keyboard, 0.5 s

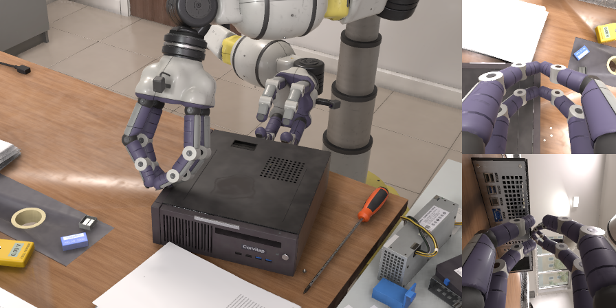R 117 820 1368, -32 -11 -94, 4 -99 11, 14, tips 30 -20 234, 29 20 234, -29 20 234, -29 -19 235. L -117 802 1129, -16 87 -47, -95 0 32, 0, tips 30 12 230, 29 -7 231, -29 -10 230, -29 9 231. Camera 930, 1 55 84, 100 -2 0

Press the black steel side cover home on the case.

L> z5 thumb 0 27 14 index 0 -37 22 middle 0 -37 21 ring 0 38 21
